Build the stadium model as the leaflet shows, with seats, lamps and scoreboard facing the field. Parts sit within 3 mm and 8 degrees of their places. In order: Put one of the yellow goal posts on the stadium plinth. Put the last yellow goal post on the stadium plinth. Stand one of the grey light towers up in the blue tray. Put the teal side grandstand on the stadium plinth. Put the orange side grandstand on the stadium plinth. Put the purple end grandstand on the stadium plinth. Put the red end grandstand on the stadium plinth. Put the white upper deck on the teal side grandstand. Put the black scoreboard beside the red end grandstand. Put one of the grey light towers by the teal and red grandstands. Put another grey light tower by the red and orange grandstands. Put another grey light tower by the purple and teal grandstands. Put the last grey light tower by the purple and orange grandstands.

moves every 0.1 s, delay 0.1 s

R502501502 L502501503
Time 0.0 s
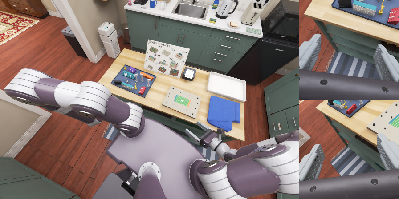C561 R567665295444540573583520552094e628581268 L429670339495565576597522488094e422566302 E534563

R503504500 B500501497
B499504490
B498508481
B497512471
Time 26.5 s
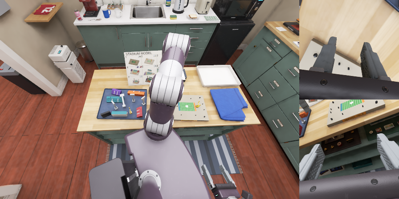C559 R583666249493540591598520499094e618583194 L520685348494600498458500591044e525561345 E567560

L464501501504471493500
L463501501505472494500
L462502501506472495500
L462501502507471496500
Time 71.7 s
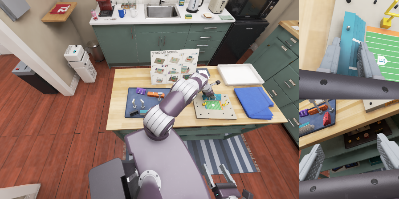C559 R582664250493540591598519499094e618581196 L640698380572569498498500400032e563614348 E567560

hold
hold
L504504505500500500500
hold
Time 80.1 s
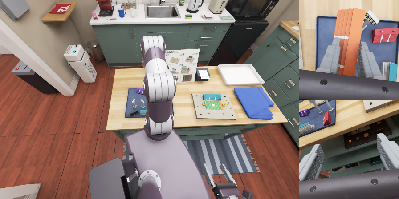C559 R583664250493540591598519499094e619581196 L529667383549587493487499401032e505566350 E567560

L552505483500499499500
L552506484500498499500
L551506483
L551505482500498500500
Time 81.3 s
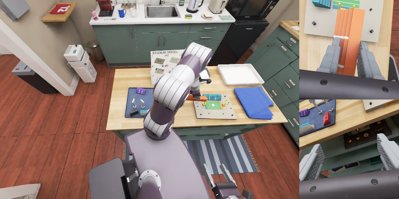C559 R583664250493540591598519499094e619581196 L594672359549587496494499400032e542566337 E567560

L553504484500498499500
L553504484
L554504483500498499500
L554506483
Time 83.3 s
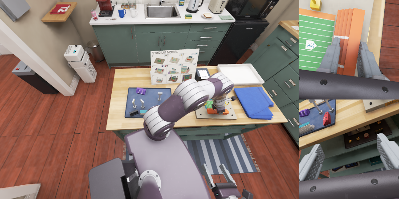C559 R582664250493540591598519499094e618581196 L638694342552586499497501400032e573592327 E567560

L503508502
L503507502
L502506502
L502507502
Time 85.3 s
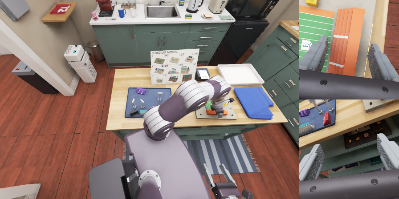C559 R582664251493540591598519499094e618581196 L639698342551586499497500400071e573597327 E567560

L502489502
L503475502
L503462503
L500454503499499501500
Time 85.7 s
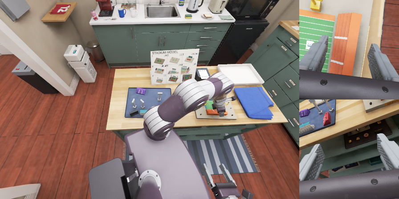C559 R582664251493540591598520499094e618581196 L639691342552586499497501400071e572591326 E567560

L489455508499493501500
L476462513499486502500
L462478519499479503500
L452493523499474504497
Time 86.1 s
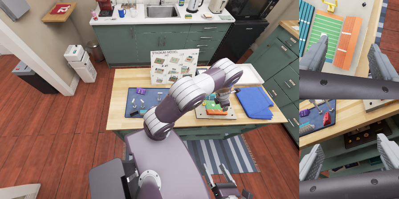C559 R582664251493540591598520499094e618581196 L631673345550586506511500401071e567573325 E567560

L446502525499472505500
L445504525499471505500
L445504524498471505500
L446503524498471505500
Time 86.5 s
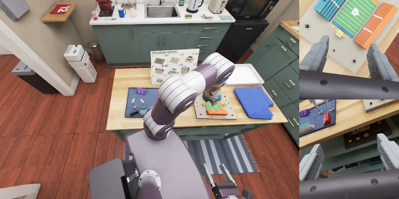C559 R582664251493540591598519499094e618581196 L609672355540589522550499413068e556567324 E567560

L445503524497471505500
L445503524497470504497
L445503523497470504500
L445503522497471503500
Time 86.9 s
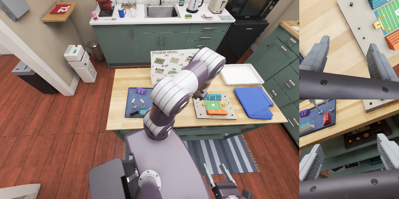C559 R582664251493540591598520499094e619581196 L585672364525591532581499441065e547563325 E567560

L445502522497471503500
L445502523497471503500
L445502523496470502500
L446502522496470502500
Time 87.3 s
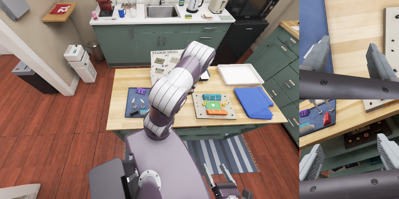C559 R583664251493540591598519499094e619581196 L562673372509594534598499479065e540560330 E567560

L446501521496471502500
L446501521496471501497
L446501521496471500500
L446501521497471500500
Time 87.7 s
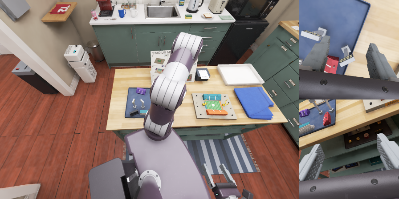C559 R583664251493540591598519499094e619581196 L539673380495596529598499521062e532558339 E567560

L446501522497471500500
L446501521496471500500
L447501521497471499500
L447500521497470499500
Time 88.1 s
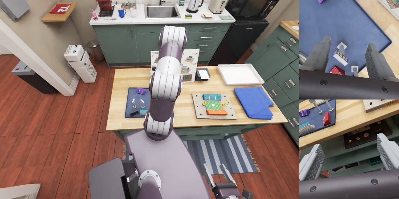C559 R583664250493540591598519499094e619581196 L516673387487597520581499559062e522558349 E567560

L447500522497470498500
L447501522498471498497
L448505521498472498500
L451511520499473498500
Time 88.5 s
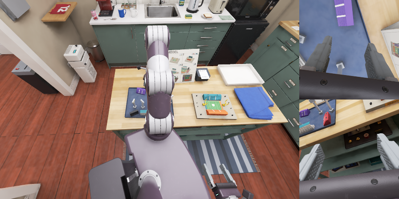C559 R583664250493540591598519499094e619581196 L494673395485598510550499587059e509560356 E567560

L464527516499480499500
L479542510500489500500
L491545506500495501500
L498538503
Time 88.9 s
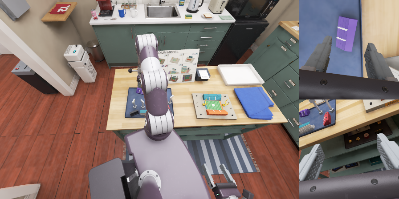C559 R583664250493540591598519499094e619581196 L481685400486599504527500596059e499572362 E567560

L500524502
hold
hold
hold
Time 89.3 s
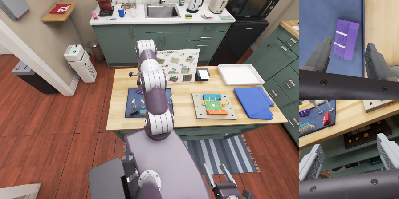C559 R583664250493540591598519499094e619581195 L480693400485599504526500596059e498580365 E567560

L499516502501500501488
L498529502
L499531502501499501500
L500525503
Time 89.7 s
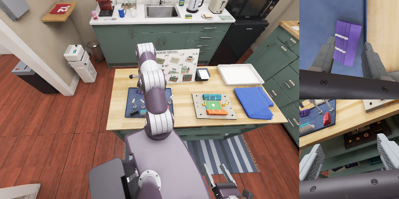C559 R583664250493540591598519499094e619581196 L480700400484599505526499597047e497584367 E567560

L500515502
L500506502500500501460
L500502503500500500460
L500502503500500500490
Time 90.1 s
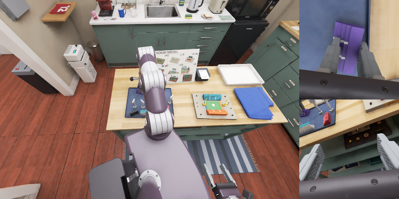C559 R583664250493540591598519499094e619581196 L480704399483598506525499597032e497589368 E567560

L499502503500500500490
L499499503500500500490
L500488503
L500475502
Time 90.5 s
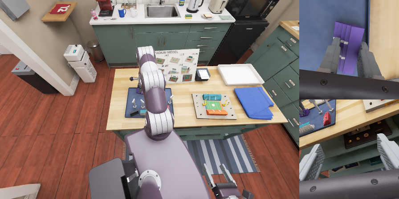C559 R583664250493540591598519499094e619581195 L480703400483598506525498597032e497589368 E567560

L500462502
L501454501
L504450500499499500500
L509452499499496500500
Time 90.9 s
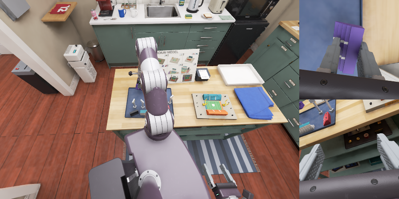C559 R583664250493540591598519499094e619581196 L480686399483598507525498597032e498576364 E567560

L524464495499490500500
L540479490498483500500
L549492486498479500500
L553499485499478500500
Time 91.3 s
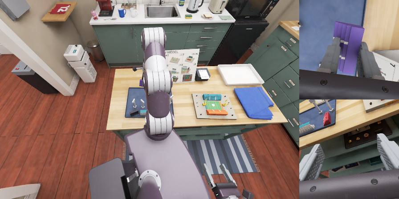C559 R583664250493540591598519499094e619581196 L492672396482598503508498600032e506563358 E567560

L553502484499478499500
R500501502 L553502484499478499500
L553502484499477499500
L554502484499477500500
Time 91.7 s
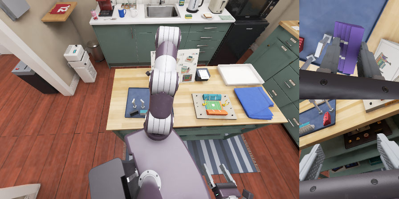C559 R583664250493540591598519499094e619581196 L514672388482598497476498597032e519561356 E567560

L555502485500477499500
L555502485500477499500
L554502485499477499500
L554502485499478499500
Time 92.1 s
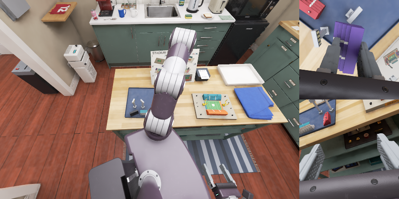C559 R583664250493540591598519499094e619581196 L536672381484598492445498584032e532561353 E567560

L555502485499478499500
L555502485500477499500
L555502485500477499500
L555502485500477499500
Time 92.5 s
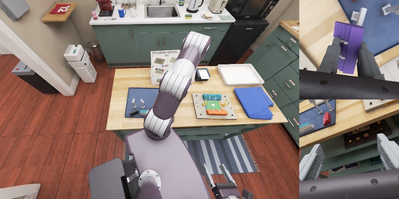C559 R582664250493540591598519499094e618581196 L559671374488599488421498562032e543563349 E567560

L555502486499477499500
L556502486499477499500
L556502486500477499500
L555504486500478499500
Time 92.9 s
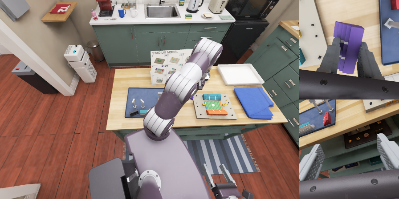C559 R582664250493540591598519499094e618581196 L581672367493599484406499533032e554567345 E567560

L552511486500479499500
L546522488500481499500
L531536493500488499500
L516546498500494499500
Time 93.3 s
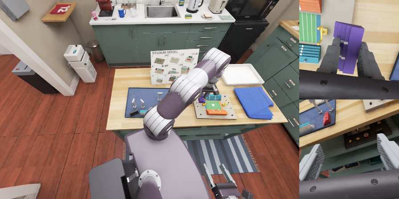C559 R582664250493540591598519499094e618581196 L601677361498599484400499505032e564575342 E567560

L506545501
L502537502
L502522502
L502510502
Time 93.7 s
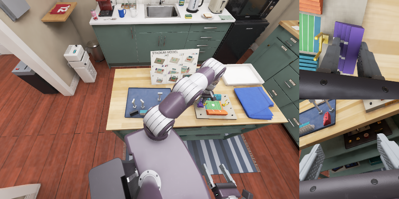C559 R582664250493540591598519499094e618581195 L603693360499599483400499502032e569588343 E567560

hold
hold
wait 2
L502502502
L503502501
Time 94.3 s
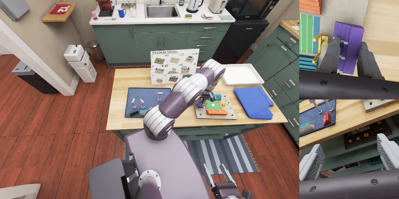C559 R582664250493540591598519499094e618581196 L603694361499599484400500502032e569589343 E567560

hold
hold
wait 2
L501505502501500499500
L501507502
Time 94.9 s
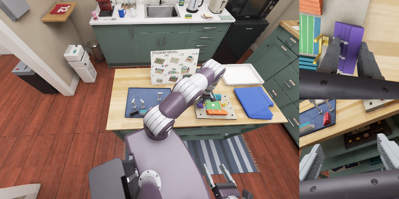C559 R582664250493540591598519499094e618581196 L603694360500599484400500502032e569589343 E567560

L501507502
L502506502500499500500
L502507502
L502507502500500500500
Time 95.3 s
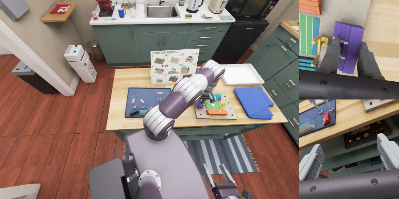C559 R582664250493540591598519499094e618581196 L603696360500599485400501502032e569590343 E567560

L501507502
L502507502
L502507502
L502507502
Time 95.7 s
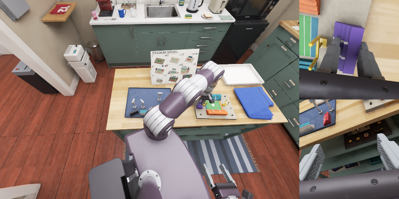C559 R582664250493540591598519499094e618581196 L603698360500599485400501502032e570592344 E567560

L502507502
L502507502
L502507502
L502508502
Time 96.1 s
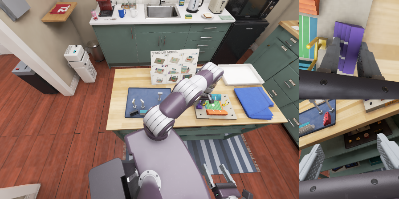C559 R582664250493540591598519499094e618581196 L603700360500599484400501502032e570594344 E567560

hold
L502503502500500500500
hold
hold
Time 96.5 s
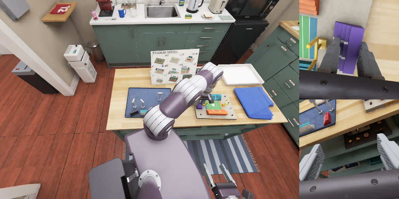C559 R582664250493540591598519499094e618581196 L603700361500599484400501502032e570594344 E567560

hold
hold
hold
L502503502501500500519
L502503501
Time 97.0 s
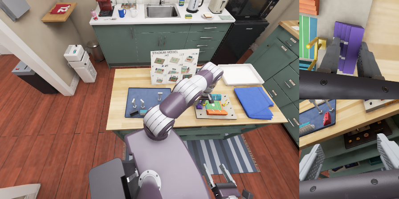C559 R582664250493540591598519499094e618581196 L603700360500599484400501502032e570594344 E567560

hold
hold
L501501503
L500492502499498500500
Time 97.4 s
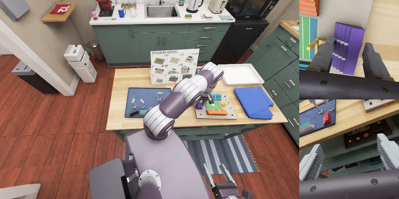C559 R582664250493540591598519499094e618581196 L603700360500599485400501502051e570594344 E567560

L497481501499496500505
L487479498497489500500
L475485495494481500505
R500501503 L467489493492475499500
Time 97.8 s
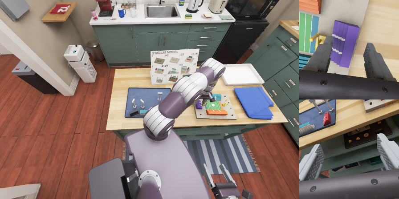C559 R582664250493540591598520499094e618581196 L600693360502599483400501494056e567586344 E567560

L465490493492473498505
L465490493492473497500
L466490493492473497505
L466490493492472497500
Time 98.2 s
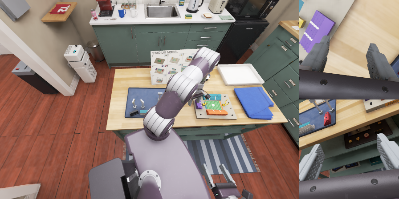C559 R582664250493540591598519499094e618581196 L586688356514596476409502458066e556576347 E567560

L466490494492472496506
L466490495493473495500
L466490495494473494505
L466490495495473494500
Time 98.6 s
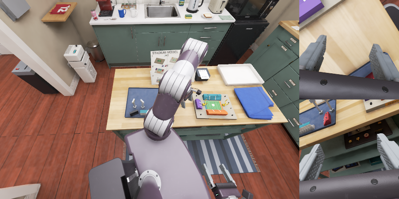C559 R582664250493540591598520499094e618581196 L571683353531592475434502425077e542569349 E567560

L466490496496473494505
L466490497496473493500
L466490497497473492505
L466493498498473492500
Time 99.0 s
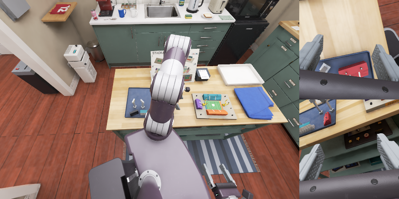C559 R582664250493540591598520499094e619581196 L556678350548586486469501405087e525564347 E567560

L467499499499474493500
L476517500499480495500
L487537501499489497500
L495543502500496499500
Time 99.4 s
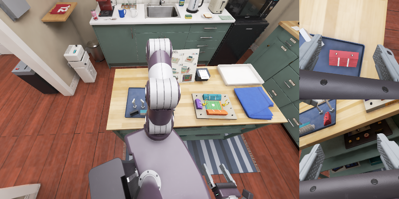C559 R583664251493540591598519499094e619581196 L542678349560580504505501400092e509566343 E567560

L498538503
L500524502500500501500
hold
hold
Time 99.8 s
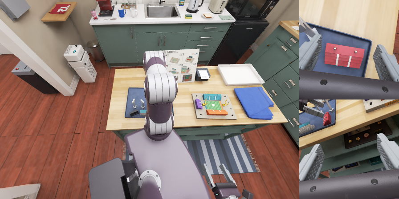C559 R583664250493540591598519499094e619581196 L541692348560579506509501400092e506580347 E567560

hold
hold
hold
L500502503
